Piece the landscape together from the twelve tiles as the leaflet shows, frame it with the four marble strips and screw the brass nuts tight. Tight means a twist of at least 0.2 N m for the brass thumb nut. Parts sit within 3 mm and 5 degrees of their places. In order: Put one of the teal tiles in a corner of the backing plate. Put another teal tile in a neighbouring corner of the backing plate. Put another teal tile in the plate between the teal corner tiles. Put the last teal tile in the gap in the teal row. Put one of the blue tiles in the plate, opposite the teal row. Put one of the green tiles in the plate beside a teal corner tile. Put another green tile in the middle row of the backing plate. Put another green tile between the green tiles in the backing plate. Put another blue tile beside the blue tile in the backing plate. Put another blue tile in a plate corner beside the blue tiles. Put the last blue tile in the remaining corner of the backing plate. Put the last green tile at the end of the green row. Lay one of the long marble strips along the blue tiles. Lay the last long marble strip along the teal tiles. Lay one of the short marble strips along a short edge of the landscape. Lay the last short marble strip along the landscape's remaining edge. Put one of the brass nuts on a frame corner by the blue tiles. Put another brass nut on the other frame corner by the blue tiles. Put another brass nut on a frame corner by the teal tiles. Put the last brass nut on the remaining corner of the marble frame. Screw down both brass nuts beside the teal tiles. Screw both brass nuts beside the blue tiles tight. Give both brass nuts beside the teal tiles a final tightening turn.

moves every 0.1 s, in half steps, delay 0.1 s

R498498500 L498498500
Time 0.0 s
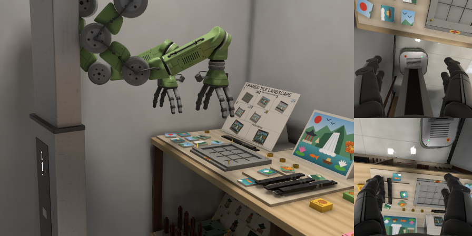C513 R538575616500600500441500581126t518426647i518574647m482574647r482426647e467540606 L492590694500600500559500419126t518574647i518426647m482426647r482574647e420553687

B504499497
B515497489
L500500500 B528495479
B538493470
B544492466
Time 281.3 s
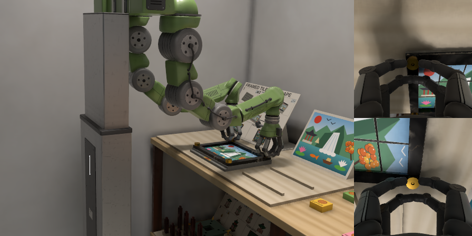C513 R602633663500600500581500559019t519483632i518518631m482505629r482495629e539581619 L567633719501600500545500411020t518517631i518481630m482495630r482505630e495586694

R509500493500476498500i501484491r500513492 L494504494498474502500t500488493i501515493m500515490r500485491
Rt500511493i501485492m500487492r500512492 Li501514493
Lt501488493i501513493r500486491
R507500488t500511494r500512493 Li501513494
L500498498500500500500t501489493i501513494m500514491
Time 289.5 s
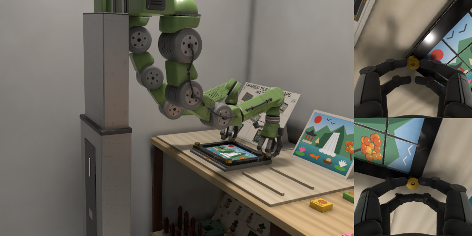C513 R602633663500600500570500572019t518483631i518518630m482505630r482495629e539581619 L567634723500600500460500408021t518518631i518482631m482491628r482510628e497590696

Li500528481m500515490r500485490
L498498498500516500500m500513492r500487492
L502498504500554500500
L508498507500586500500
L512498507500600500500
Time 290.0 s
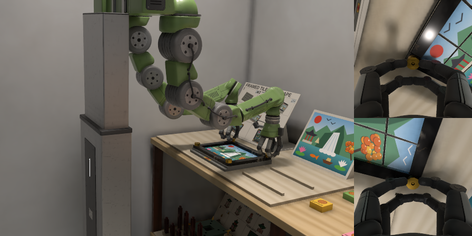C513 R602633663500600500570500572019t518483631i518518630m482505630r482495629e539581619 L567634724500600500439500421019t518517630i518482631m482495626r482506626e497590696

L514498503500602500500
L516498499500602500500
L514498495500594500500
L511498491500570500500
L507498490500548500500
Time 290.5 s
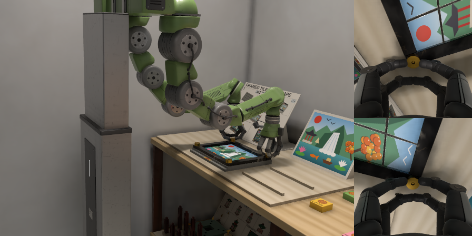C513 R602633663500600500570500572019t518483631i518518630m482505630r482495629e539581619 L570634726500600500400500493020t518518631i518482631m482495626r482506626e500587698

R500498496 L496498494500482500500
L493498491500468500500
L497498492
hold
hold
L507498487500542500500
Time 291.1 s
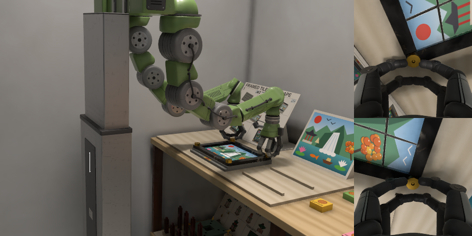C513 R602633663500600500570500572019t518483631i518518630m482505630r482495629e539581619 L570634726500600500401500490019t518518631i518483631m482495626r482506626e500587698

L513498483500582500500
L514498479498600502500
L512498475498598502500
L504498472498576502500
L500500478498552500500t500483488i500526482r500487491
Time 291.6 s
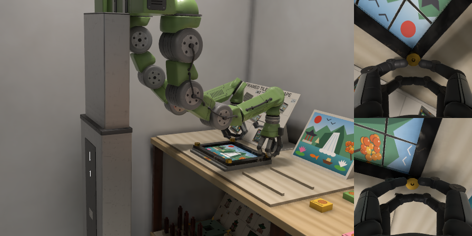C513 R603633663500600500570500572019t518482631i518517630m482505630r482495629e539581619 L574633726500600500413500550019t518518631i518483631m482495626r482506626e502585698

L497500482498540500500
L495500482498538500500
L496500480500538502500
R496498496 L496496496500492500500
hold
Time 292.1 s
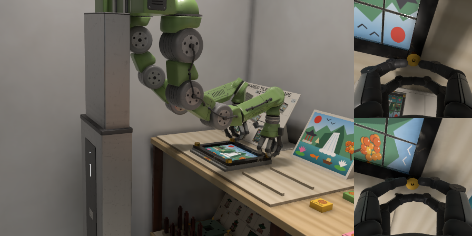C513 R603633663500600500570500572019t518482631i518517630m482505630r482495629e539581619 L575633724500600500437500578019t517517631i518483631m482495626r482506626e503585698

R498498496
hold
hold
L495498488500540500500
L494500479500582502500
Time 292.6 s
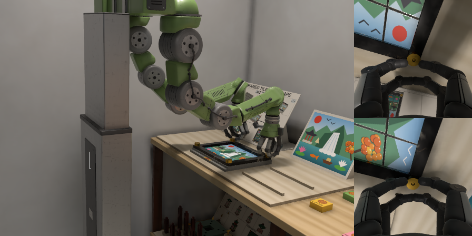C513 R602633663500600500570500572019t518483631i518518631m482505630r482495629e539581619 L575633725501600500432500573019t517517631i518483632m482495626r482506626e503585698

L494502475500598502500
L494502479500598500500
L495502486500576500500
L497502490500550500500
L499502492500540500500
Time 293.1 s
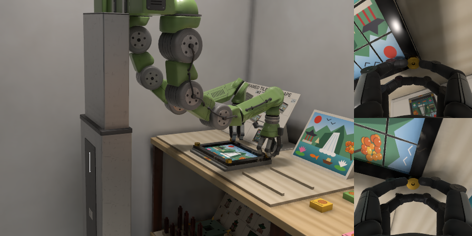C513 R602633663500600500570499572019t518483631i518518631m482505630r482495629e539581619 L575633721500600500500500600020t518518631i518483631m482495626r482506626e502585697

R500500500500500500500i499485492 L500498502500488500500
Ri499485492
Ri499486492 L500500502
R498498498i499486492
Ri499486492
Ri499485492 L500500496500520500500
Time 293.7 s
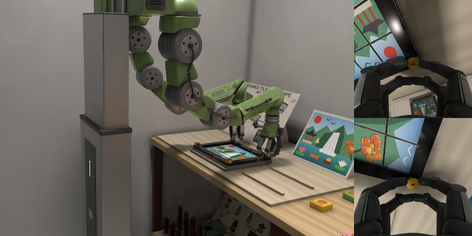C513 R602633663501600500570500571019t518483631i518518631m482505630r482495629e539581619 L575633721500600500497500600020t517518631i518483631m482495626r482506626e503584697

Ri499485492 L499504492500558500500
Ri499485492 L499506488500588500500
Ri499485492 L498498500500490500500
Ri499485492 Lt501484491
Ri499485492
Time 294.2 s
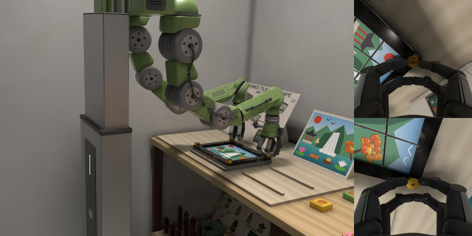C513 R602633663500600500570500571019t518483631i518518631m482505630r482495629e539581619 L575632720500600500521500598019t517518630i518482631m482495626r482506626e503584696

Ri499486492 L492502499500498500500
Ri499486492
Ri499486492 L490504499500502500500t500483488
Ri499486492 L486508497500536500500
Ri499486492 L481512492500574502500
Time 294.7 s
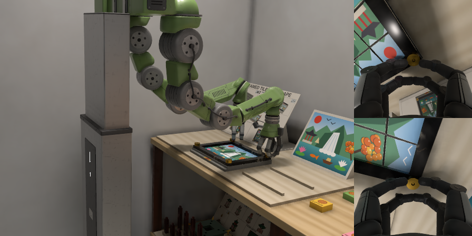C513 R602633663500600500570500571019t518483631i518518630m482505630r482495629e539581619 L576632720500600500512500599020t519518631i518483631m482495626r482506626e503584696

Ri499486492 L477512490500594502500
Ri499485492 L479512490500600500500i500526484
Ri499485492 L479512492500602500500
Ri499485492 L481512490498600502500
Ri499485492 L485512491498578502500
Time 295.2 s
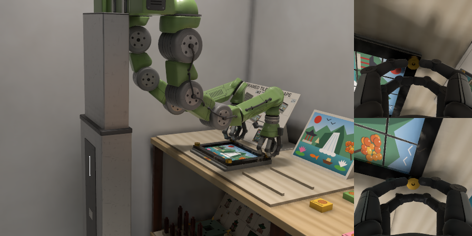C513 R602633663501600500570499571019t518483631i518518631m482505630r482495629e539581619 L572632718500600501579499562019t519518630i518483630m482495626r482506626e500584695

Rt500508495i498487494m500490494r500510494 L489510489498552500500
Rt500509495i498486493m500489493r500511494 L491510487498540500500
Rt500510494i498486492m500488492r500511493 L491510487498538502500t499484490i501525485
Ri498486492 L491508485498536502500t499484491i501524485
Ri498486493 L489508483498538502500
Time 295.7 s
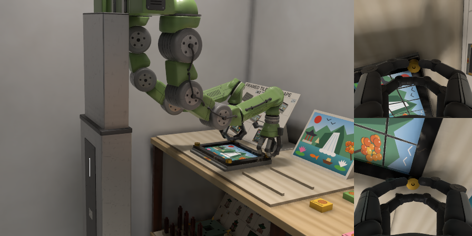C513 R602633663501600500570500572019t518483631i518518630m482505630r482495629e539581619 L570633719501600501599499517016t519517629i518485630m482495626r482506626e498585695

Ri498486493 L485508481496560502500
Ri498486493 L481508481496584504500
Ri498487493 L482508479498576504500
Ri498487493 L484506477498554502500
Ri498488493 L484506475498540502500t500483492i500520487m500517490r500483490
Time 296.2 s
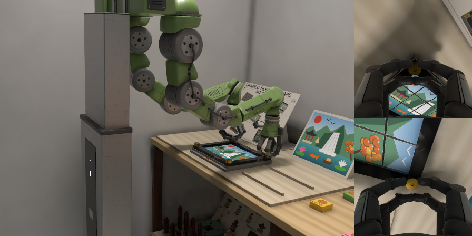C513 R602633663500600500570500572019t518482631i518517630m482505630r482495629e539581619 L569633720501600501593500464006t518514628i518492628m482495626r482506626e496584695

Ri498488493 L484506477498536502500
Ri498488493 L485504481498534502500t500486493i500518489m500518489r500481489
Ri498488493 L485504483498538502500t500487493i500519488m500519487r500480487
Ri498488493 L483506485498560502500
Ri498488493 L481506488500584502500t500488492i500520486m500521485r500479485
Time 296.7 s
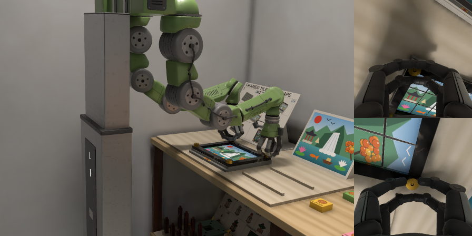C513 R602633663500600500570500572019t518482631i518517630m482505630r482495629e539581619 L568633720501600500577500436000t519506627i518495627m482495628r482506628e495583694

Ri498488493 L481508490500584502500t500488492i500521485
Ri498488493 L481508490498572502500t500488492
Ri498488494 L481508490498564502500t499488492m500521485r500478485
Ri498488494 L481510490500560502500i500522485m500522485
Ri498488494 L483510489500538504500t499488491m500522484r500478484
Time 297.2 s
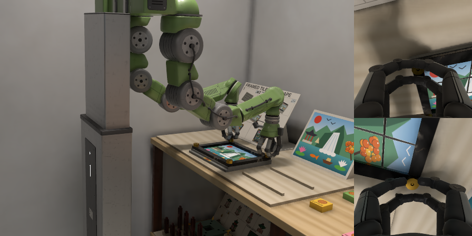C513 R602633663500600500570500572019t518482631i518517630m482505630r482495629e539581619 L567633722501600500522500402000t519504628i518495628m482495628r482506629e494582695

Ri498488494 L483510487498516504500i500523484r500477483
Ri498488494 Lt500488491i500524484m500523483
Ri498488494 Li500523484m500522483
R496498498i498488494 L496496498500500500500t499489491r500478483
R496498498500500500500i498488494 L498498498t499490491i500522484m500521483
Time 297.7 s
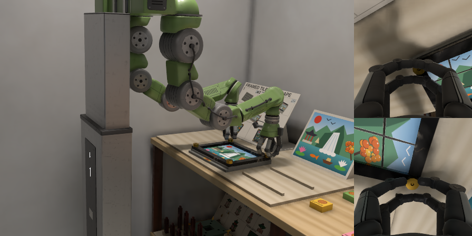C513 R602633663500600500570500572019t518482631i518517630m482505630r482495629e539581619 L567633722501600500506500400000t519504629i518494629m482496629r482506630e494581695

Ri498487493 Lt500490490i500521483r500479482
R498498498i498487493 Lt500490490i500520483m500520483
Ri498487493 Lt500491490m500519483r500480483
Rt500509495i498489495m500490494r500510495 L498498500500500500500t500493492i500516487m500516486r500483486
Ri498489495 Lt500497496i500510492m500511491r500489491
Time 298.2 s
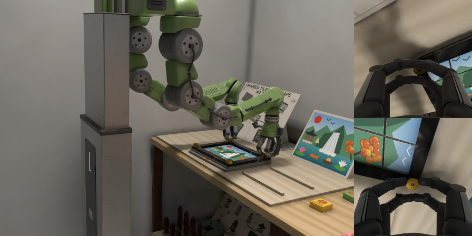C513 R602633663500600500570500572019t518483631i518517630m482505630r482495629e539581619 L567633723500600500507500400000t519505628i518495628m482496629r482506629e495581696

Ri498489494r500510494 Lt500501499i500503497m500505496r500495496
Ri498488494 Lt500505502i500496502m500498500r500502500
Ri498488494 Lm500497501r500502501
Ri498489495r500509495 Lr500502500
Rt500505497i498493497m500494497r500505497 L498500498t500503501i500497501m500496500r500504500
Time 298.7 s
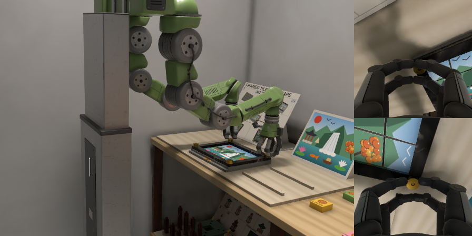C513 R602633663500600500570500572019t518483632i518518631m482505630r482495630e539581619 L567632723500600500507500400000t519510628i518494628m482493629r482508629e495581696

Ri497494497m500495497 Lt500508502i500490502m500490502r500510501
Ri497494497 Lt500513502i500484502m500484502r500515502
Ri497494497r500505497 Lt500513502i500485501m500486501r500513501
Ri497494497 Lt500510502i500491500
Ri497494497 Lt500506503i500497500m500497500r500503500
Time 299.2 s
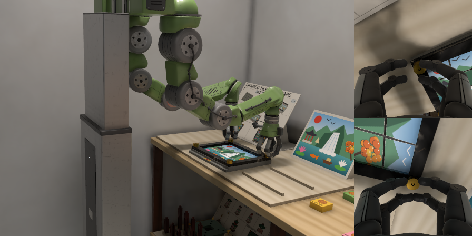C513 R602633663500600500570500572019t518483631i518518631m482506630r482494630e539581619 L567632723501600500507500400025t519520629i518479631m482479631r482521631e495581696

Ri497494497
Ri497494497 Lt499502502i500501500m500501500r500499500
Ri497494497 L495500492t500498500
Ri497494497 L491504483t500497499
Ri497493497m500493496r500506497 L492504479500468500500i500501500m500501500r500499500
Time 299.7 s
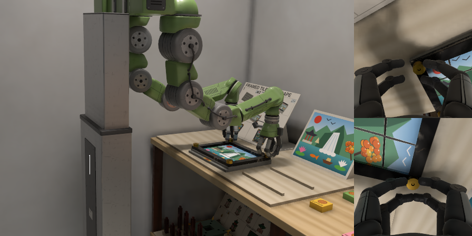C513 R602633663500600500570500572019t518483631i518518630m482506630r482494630e539581619 L567633722500600500507500400033t518525631i518477631m482476631r482524630e495581695

Ri497493497m500494497 L498502480500424500500
Ri497494498 L503500482500398500500t500499500i500501500m500501500r500499500
Ri497494498 L509498487500390500500t500499500m500501500
Ri497494498 L511498489500390498500
Ri497493497m500493496 L513498489500390498500
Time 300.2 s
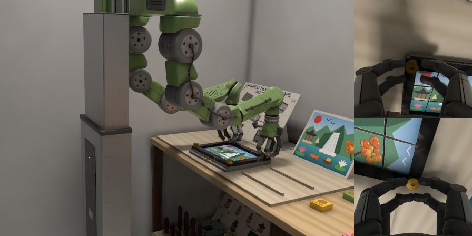C513 R602633663500600500570500572019t518483631i518518630m482506630r482494630e539581619 L567633718500600500567500426029t519523631i518478631m482478630r482522630e494583694

Rt500507496i497491496m500492495r500507496 L515498491498390500500
Rt500505497i497494497m500494497r500505497 L516498495498390500500
Ri497494498 L516498497500390500500i500503499
Ri497494498 L516498499500390500500i500505498
Ri497494498 L512498499500422500500i500507498
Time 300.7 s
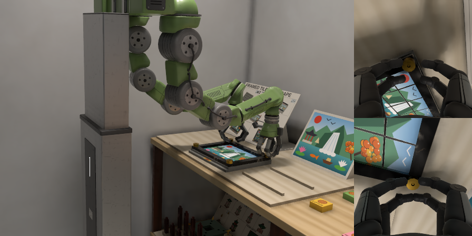C513 R602633663500600500570500572019t518483631i518518630m482506630r482494630e539581619 L571634717500600500598500519033t519522631i518473632m482478630r482522630e498584694

Ri497494497 L506496500500466500500i500508497
Ri497494497 Li500509497
Ri497494497 Li500509497
Ri497494497 Li500506497m500501500r500499500
Ri497494497 Lt500496500i500503498m500505500r500495500
Ri497494497 Li500502498
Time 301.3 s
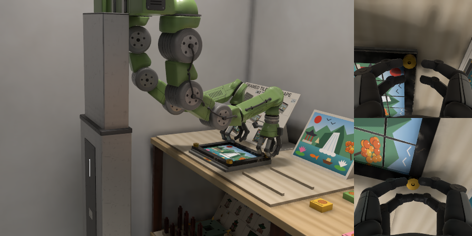C513 R602633663500600500570500572019t518483631i518518631m482506630r482494630e539581619 L572634716500600500585500552032t519522631i518474632m482478630r482522630e499584694

Ri497494497 Lt500496500i500502499m500505500r500495500
Ri497493497 Li500502499m500505500r500495500
Rt500506496i497492496m500493495r500507496 Lt500498500i500502499m500505500r500495500
Rt500507496i497491496m500491495r500508496 Lt500498500i500502499m500505500r500495500
Rt500508495i497489495m500490494r500509494 L500498500t500497500i500502499m500505500r500495500
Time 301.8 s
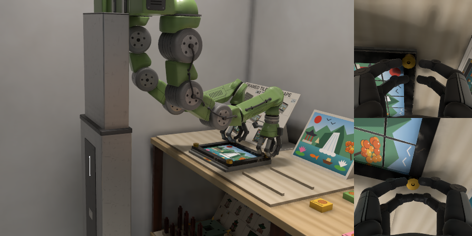C513 R602633663500600500570500572019t518483631i518518630m482506630r482494630e539581619 L572633716500600500585500552029t519517631i518472632m482486630r482515630e500584694

Rt500509495i497488494m500489493r500511494 Lt500497500i500502499m500505500r500495500
Rt500510494i497486493m500488492r500512493 Lt500497500i500502499m500505500r500495500
Ri497486493 Lt500497500i500502499m500505500r500495500
Ri497486493 Lt500497500m500505500r500495500
Ri497486493 Lt500497500i500502499
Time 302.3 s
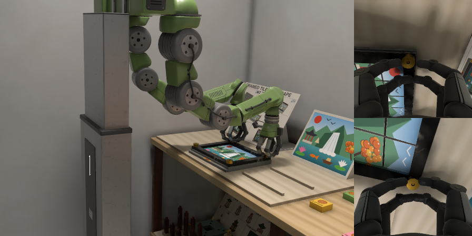C513 R602633663500600500570500572019t518483631i518518630m482505630r482495629e539581619 L573633716500600500586500552026t519513631i518471632m482493631r482508631e500584694

Ri496486493 Lt500497500
Ri496486493 Lt500496500
Ri496486493 Lt500500499i500504498m500504498r500496498
Ri496486493 Lt500494495i500515493m500513491r500487491
Ri496486493 Lt500489491i500524488m500521484r500479484
Ri496486493 Lt500486489i500527485m500524480r500476480
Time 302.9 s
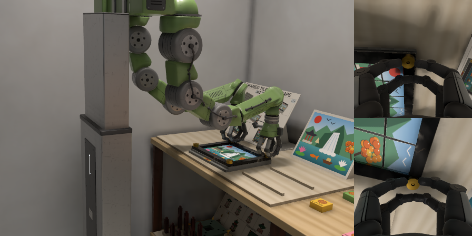C513 R602633663500600500570500572019t518483631i518518630m482505630r482495629e539581619 L573634716500600500586500552021t519509630i518473631m482494631r482506631e500584694

Ri496486493 L492498497502518498500
Ri496486493 L480496494502542498500t500486490
Ri496486493 L476498494502558500500i500526487r500476482
Ri496486493 L480500496500562502500t500483487i500523488
Ri496486493 L482502497500562502500
